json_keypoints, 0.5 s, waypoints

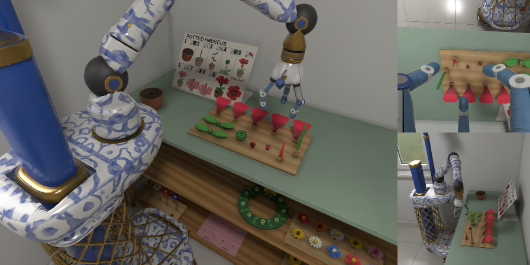R 365 -401 257, -1 1 -100, 46 89 0, 76, tips 0 -51 147, 37 21 147, -37 21 147. Camera -336 -548 669, 67 43 -61, 54 -84 0
{"arm": {"points": [366.3, -401.6, 377.0, 343.3, -443.3, 257.0, 387.0, -358.3, 257.1], "thumb": [0.0, -51.5, 147.0], "index": [37.2, 21.3, 147.1], "middle": [-37.3, 21.3, 147.1]}}

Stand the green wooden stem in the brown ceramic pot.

{"arm": {"points": [442.3, -468.0, 321.7, 424.0, -489.1, 201.7, 459.9, -446.3, 201.7], "thumb": [0.0, -30.4, 146.1], "index": [20.6, 11.8, 146.6], "middle": [-20.6, 11.8, 146.6]}}
